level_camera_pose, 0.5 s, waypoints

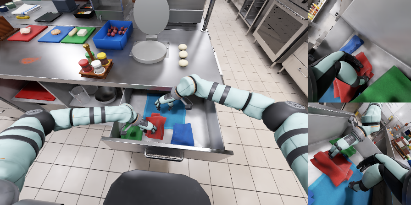R 45 534 332, 0 100 -1, -99 0 10, 40, tips 13 13 104, 18 65 105, 4 65 105. L -41 635 243, 4 100 0, -99 4 11, 25, tips 13 -21 104, 18 -59 105, 3 -58 105. Base. Head 6 46. Camera 1325, -1 82 57, 100 2 0
R511633333500600499401500510040t500500500i500500500m500500500 L490659311504600500401504511025t500500500i500500500m500500500 B500500500 E500500

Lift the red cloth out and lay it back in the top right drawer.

L491659311504600500401504511022t500496499i500503499m500501499 E501500
